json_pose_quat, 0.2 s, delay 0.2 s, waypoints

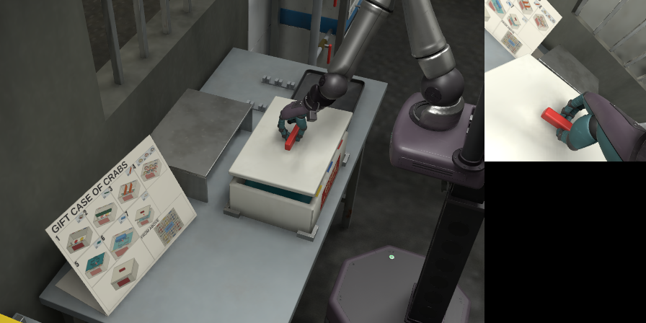R 437 129 212, -6 -4 -100, 100 0 -6, 13, tips 15 32 124, 23 60 125, 7 60 125, -10 42 56, -22 41 51. Base. Camera 34 1479 1429, 28 -67 -69, -92 -39 0
{"arm": {"position": [0.437, 0.129, 0.212], "rotation": [0.008, -0.707, -0.707, 0.033], "gripper": 0.013, "thumb": [0.015, 0.032, 0.124], "index": [0.023, 0.060, 0.125], "middle": [0.007, 0.060, 0.125], "ring": [-0.010, 0.042, 0.056], "little": [-0.022, 0.041, 0.051]}, "base": [0.000, 0.000, 0.000]}

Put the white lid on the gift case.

{"arm": {"position": [0.436, 0.118, 0.201], "rotation": [0.005, -0.707, -0.706, 0.036], "gripper": 0.001, "thumb": [0.017, 0.050, 0.118], "index": [0.023, 0.052, 0.123], "middle": [0.005, 0.051, 0.122], "ring": [-0.010, 0.043, 0.056], "little": [-0.021, 0.040, 0.051]}, "base": [0.000, -0.001, 0.000]}
